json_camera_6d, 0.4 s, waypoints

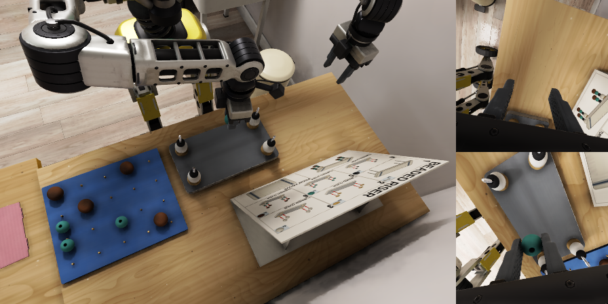R 6 -84 677, -11 39 91, 19 91 -37, 29. L 300 -227 753, -11 39 91, 46 83 -31, 53. Base. Camera 740, 11 -40 -91
{"right": {"position": [0.006, -0.084, 0.677], "rotation": [0.976, -0.128, 0.174, 0.186, 0.910, -0.371], "gripper": 0.029}, "left": {"position": [0.300, -0.227, 0.753], "rotation": [0.881, -0.387, 0.271, 0.460, 0.833, -0.307], "gripper": 0.053}, "base": [0.000, 0.000, 0.000]}

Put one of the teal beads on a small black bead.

{"right": {"position": [0.068, -0.127, 0.721], "rotation": [0.915, -0.321, 0.245, 0.389, 0.861, -0.326], "gripper": 0.024}, "left": {"position": [0.300, -0.227, 0.752], "rotation": [0.881, -0.387, 0.271, 0.460, 0.833, -0.307], "gripper": 0.053}, "base": [0.000, 0.000, 0.000]}
